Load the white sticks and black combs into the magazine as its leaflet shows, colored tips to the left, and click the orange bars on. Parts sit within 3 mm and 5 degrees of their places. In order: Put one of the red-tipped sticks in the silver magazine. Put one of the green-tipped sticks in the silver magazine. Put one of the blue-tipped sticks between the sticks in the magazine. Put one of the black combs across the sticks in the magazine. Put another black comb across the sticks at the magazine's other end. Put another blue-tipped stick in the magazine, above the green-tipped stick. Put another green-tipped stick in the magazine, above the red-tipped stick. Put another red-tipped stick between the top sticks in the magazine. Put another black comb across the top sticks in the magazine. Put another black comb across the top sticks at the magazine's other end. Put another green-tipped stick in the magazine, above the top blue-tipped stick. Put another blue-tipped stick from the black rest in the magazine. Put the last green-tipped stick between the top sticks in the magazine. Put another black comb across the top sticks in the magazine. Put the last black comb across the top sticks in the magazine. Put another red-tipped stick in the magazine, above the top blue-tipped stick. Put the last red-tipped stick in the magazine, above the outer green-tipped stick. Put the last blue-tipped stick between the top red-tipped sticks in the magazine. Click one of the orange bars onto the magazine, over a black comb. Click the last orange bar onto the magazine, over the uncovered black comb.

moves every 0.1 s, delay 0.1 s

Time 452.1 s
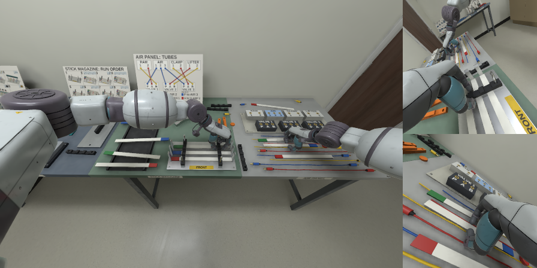C548 R624652368500600501502499600005t525539633i527574635m509555579e668552245 L524640355501600495400501496011t521464653i524420655m509446592e394558323 E500548

R500487500 L500468501e496481501
R499475500 L498461500e494476500
R497463500500498499500 L491460499500497500500m499500501e487475496
R495457499500496498500 L481467496500494500500e478479490
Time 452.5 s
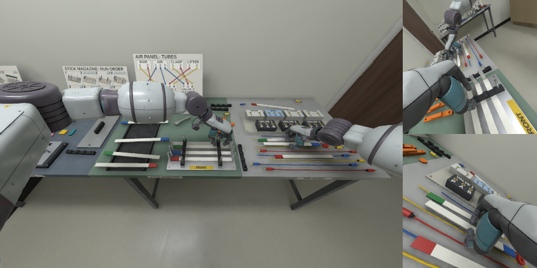C548 R624647367500600500502500600005t525540633i527574636m509555579e669551243 L524629355501600495400501496015t521467653i523417655m509446592e392551322 E500548

R486454499500490498500 L465479495500489500500e463483480
R476452500500484499500 L451488493500484500500e453484471
R466456499499476499500 L439494492500481500500e445486461
R460462498499471500500 L434495490500480500500e444488455
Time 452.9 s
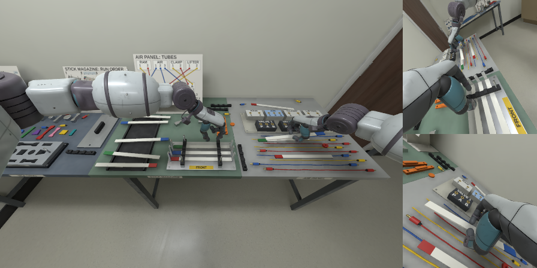C548 R619630367503600501489499599005t525540633i527574636m509555579e670546240 L511619353502600496402501482015t521467653i523417655m508446593e379544316 E500548

R457472497499468501500 L433495490501479501500
R457485497499467501500 L434496490500478501500
R456493498499467501500 L434494491500478501500
R456498499500467501500t500507497i501492496e492504528 L434494491500479501500e457496442
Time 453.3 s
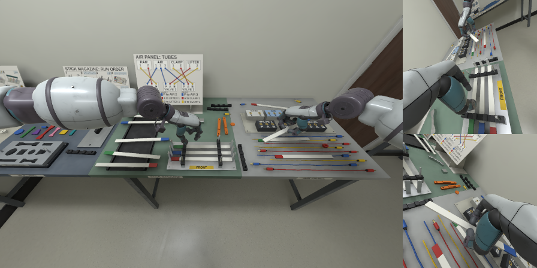C548 R603618366503600502450500586005t525540633i527575636m509555579e669546244 L485617350503600498411501454015t521467653i523417655m508446593e357541296 E500548

R455500498500467501500 L433495490500479501500e461495440
R456500498499467501500 L433494490500479501500e466497439
R456501497499468501500 L433495490500479502500e469499438
R456501498499468501500 L434494491500479502500e474498439
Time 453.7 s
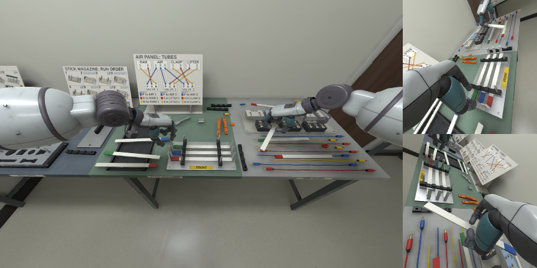C548 R586617365502600503417500556005t524540633i527574636m509555579e665548256 L458615346503600499429501430015t521467653i523417655m508446593e340540272 E500548

R456501498499468501500 L434494491500478502500
R455500498499467501500 L434493491500478501500
R455502497499467500500 L433495491500479502500
R455501498500467500500e472509545 L433495491500479502500
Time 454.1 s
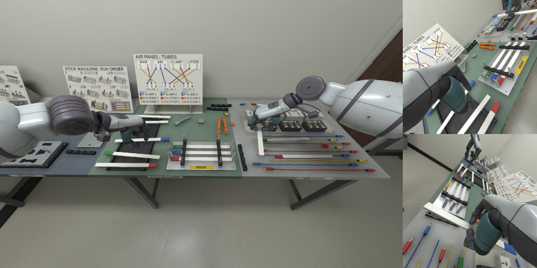C548 R568617364500600504401500514005t524540633i527574636m509555579e658552271 L432612342502600500453501412015t521467653i523417655m508446593e330539246 E500548

R456501498500468500500e469507545 L435494491500479502500
R456501498499468500500e465507546 L439494492500480501500
R456501498499467500500e462509545 L451495493500484501500
R456501498499467500500e459507545 L464498495500488501500
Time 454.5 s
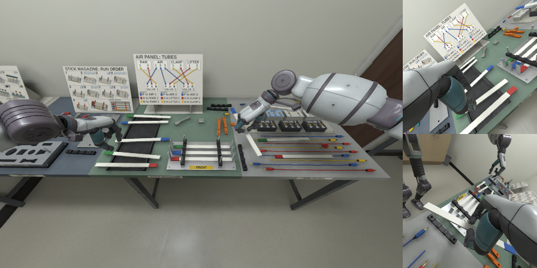C548 R551617363499600504405500470005t524540633i527574636m509555579e647556288 L406610339501600501480501402015t521467653i523417655m508446593e327540224 E500548

R456501498500468500500e456505544 L481499498
R455500498500468500500e454504542 L493500500500498501500
R455501498500468500500e450503541
R456501498499468499500e448502539
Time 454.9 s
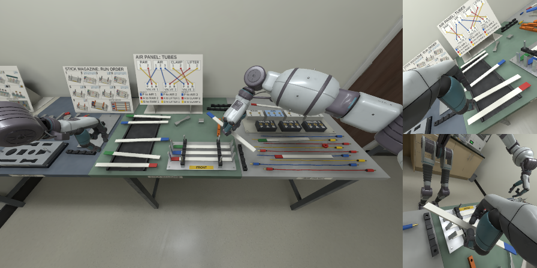C548 R531617362496600503431500427005t524540633i527574636m509555579e625558309 L396609338500600501491501400015t521467653i523417655m508446593e327540217 E500548

R456500498500468499500e446501536
R456501497500468500500e445501533
R459502497500470500500e447500528
R465505498500474499500e452500522
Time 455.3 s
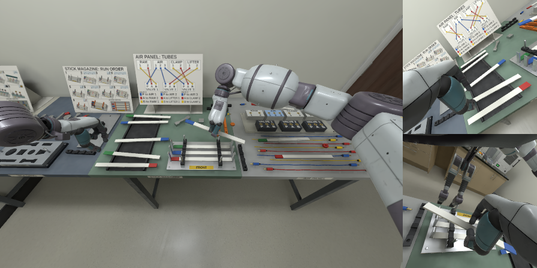C548 R516617361496600501465499406005t524540633i527574636m509555579e610559320 L396609338500600501491501400015t521467653i523417655m508446593e327540217 E500548

R474506499501481499500e464501515
R483507499501488500500e477501509
R493506499500495500500
R498502499500498500500
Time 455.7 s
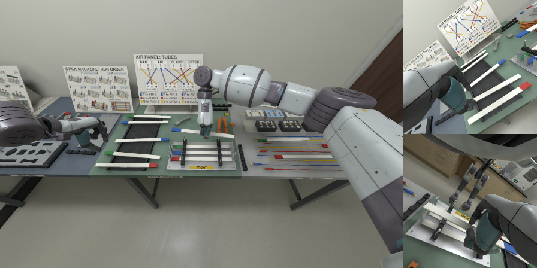C548 R505620361496600500492500400005t524540633i527574636m509555579e595559327 L396610338500600500491500400015t521467653i523417655m508446593e327540217 E500548

R501500500
hold
hold
hold
hold
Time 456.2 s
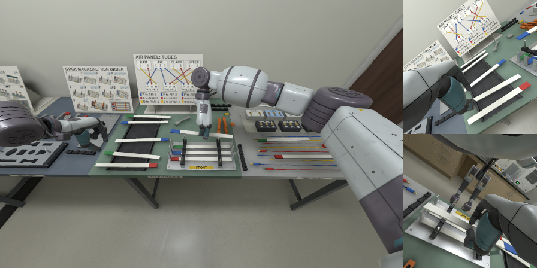C548 R504620361496600500494500400005t524540633i527574636m509555579e594560327 L396609338500600501491501400015t521467653i523417655m508446593e327540217 E500548

hold
hold
L500499500
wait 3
R500502500500500499500
R499505500500500497500
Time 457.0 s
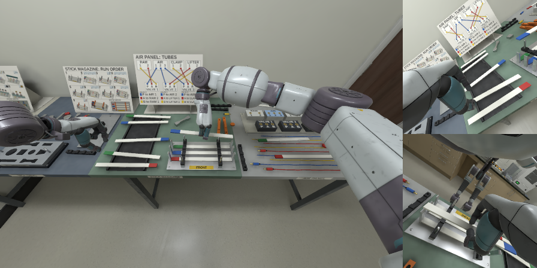C548 R504620361496600500494500400005t524540633i527574636m509555579e594560327 L396609338500600501491501400015t521467653i523417655m508446593e327540217 E500548

R498510499500499496500
R498512499500499495500
R498514499500499495500
R498515499500499495500
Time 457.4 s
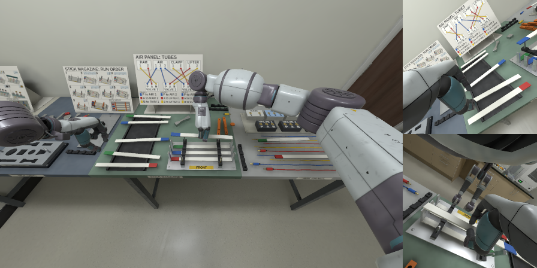C548 R504624360502600500495500400005t524540633i527574636m509555579e591561328 L396609338500600501491501400015t521467653i523417655m508446593e327540217 E500548

R499517499
R499519499500499498500
R500521500e496507500
R500523500t501506498e496507500
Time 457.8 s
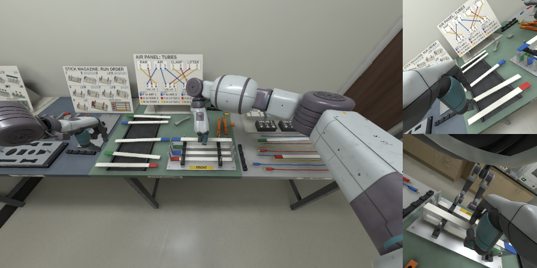C548 R503631360506600499496500400005t524540633i527574636m509555579e588563328 L396609338500600501491501400015t521467653i523417655m508446593e327540217 E500548

R501522500
R500520500
R500516500
R500510500
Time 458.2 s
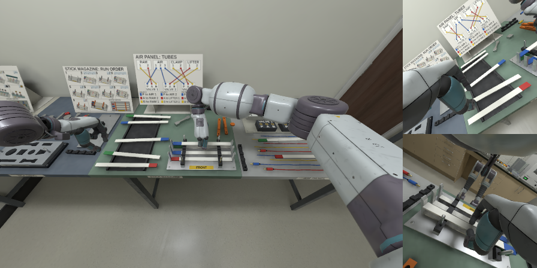C548 R503640360506600499496500400005t524539634i527573636m509555579e586567328 L396609338500600501491501400015t521467653i523417655m508446593e327540217 E500548

R500505499
hold
hold
hold
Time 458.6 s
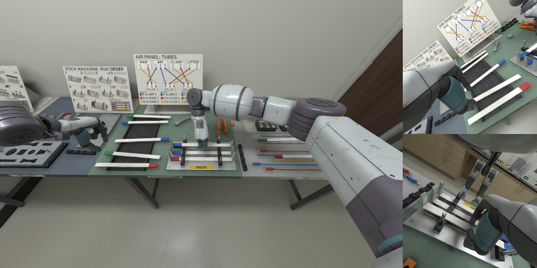C548 R503642360506600500496500400005t524539634i527573636m509555579e586568327 L396609338500600501491501400015t521467653i523417655m508446593e327540217 E500548

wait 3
Lt500502501i499498501
Lt500511502i499486502
Lt500527503i498470502
Lt501535500i500465499
Lt501534497i500470496
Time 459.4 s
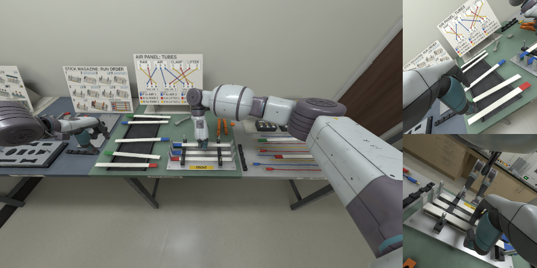C548 R503642360506600500496500400005t524539634i527573636m509555579e586568327 L396609338500600501491501400046t521486656i521394658m508446593e327540217 E500548

Lt500522496i500483496
hold
hold
Lt500501500
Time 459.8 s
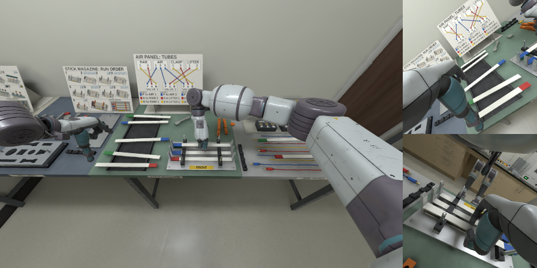C548 R503642360506600500496500400005t524539634i527573636m509555579e586568327 L396609338500600501491501400085t521513652i521371653m508446593e327540217 E500548

Rt500504498i501496498 L504504503t500492501i500503501
Rt500499500i500499500 L511512508t500488502i500506502
Ri500501500 L520525516499500500500t500488501i500509501
Rt500499500 L528537523t500490501i500510501
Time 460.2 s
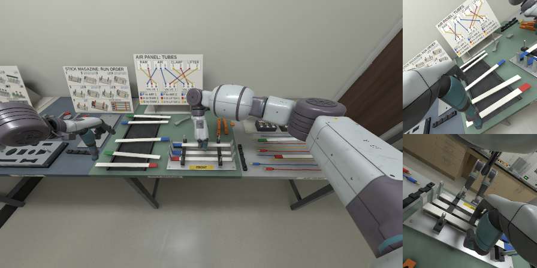C548 R503642360506600500496500400005t524538634i527573636m509555579e586568328 L399612340500600501491501400075t521506653i521375654m508446593e327540220 E500548

Rt500499500i500502500 L530545524i500510500
Rt500497500i499505500m500499505 L526547520i500510500
Ri499506500m500498509 L517542513t500499498i500510500e507508535
Rt500499500 L509532507t500496499i500510496e505503523
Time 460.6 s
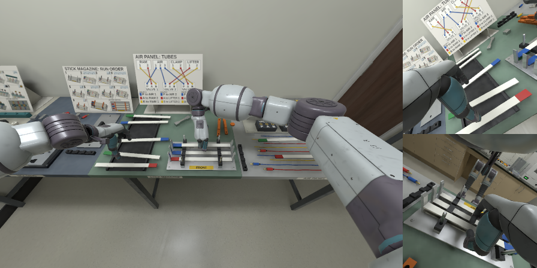C548 R503642360506600500496500400009t524537634i526577636m509554582e586568327 L409629348500600499491499400060t521497654i521389655m508446593e329542239 E500548

Rm500500507 L503519502t500492499i501510490e503502511
Rm500501505 Lt500492499i502510486
R500495500m500501504 L500502500t501491493i503509485
R500487501 Lt502489485i502509491
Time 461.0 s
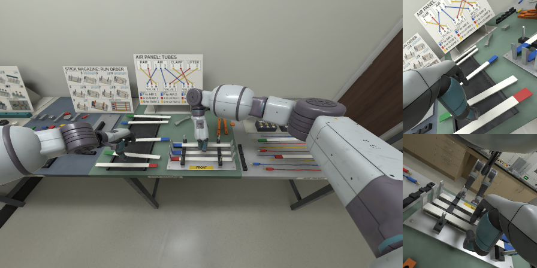C548 R503642360506600500496500400011t524536634i526580636m509554591e586568327 L411637349500600500491500400043t521489653i523404642m508446593e331544246 E500548

R500475501500501500500 L500500500t502489482i501509496
R502465500500502500500m500500501e508482502 Lt501492487i501508499
R508461499500505500500e515479500 Lt501492494
R516462499500511500500e526481495 Lt500491498
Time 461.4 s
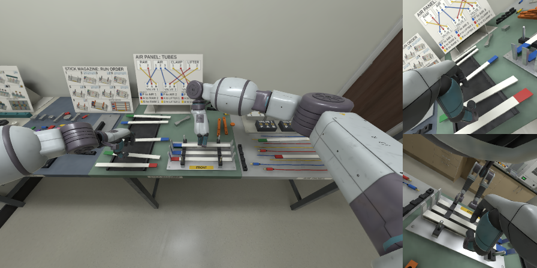C548 R504631360506600500495500400011t524536634i526581636m509554592e588564328 L411637349500600500491500400024t524475634i525415636m508446593e331544246 E500548

R527469498499518500500e539488488 Lt500502502i500502499m500500499
R538476498499525500500e552492480 Lt500501500i501504499m501500497
R545484497500530501500e560495473 Lt500499499i500501500m501500500
R547490497500532501500e562497467 Lt500494498i500499500m500500501
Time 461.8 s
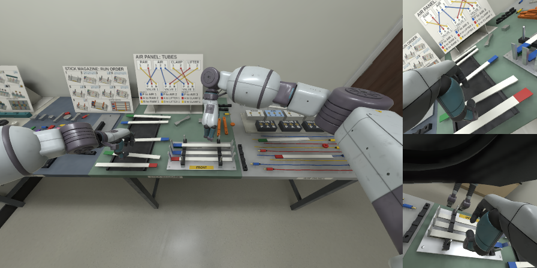C548 R515619359506600499468501405011t524536634i526581636m509554593e602558324 L411636349500600500491500400020t524473634i526419635m509446591e331544245 E500548

R548495496500532501500e561498462 Lt500499499i500499500
R548499496499532501500e558499459 Lt500498499i500502499m500500499
R547499497500532501500e555498456 Lt500499500i500499500m500500501
R547500497500532501500e552497453 Lt500499500i500500501m500500501
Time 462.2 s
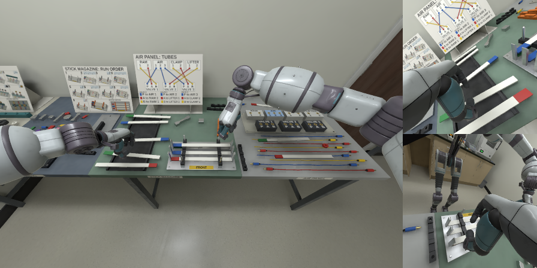C548 R536617357504600497426501432011t524536634i526581636m509554593e631556305 L411636349500600500491500400016t524468633i526419634m509446592e330544245 E500548

R548500496501532501500e550495450 Lt500499501i500498501m500500501
R548501496501532501500e547494448
R547501496501532501500e543493447
R547499496501532501500
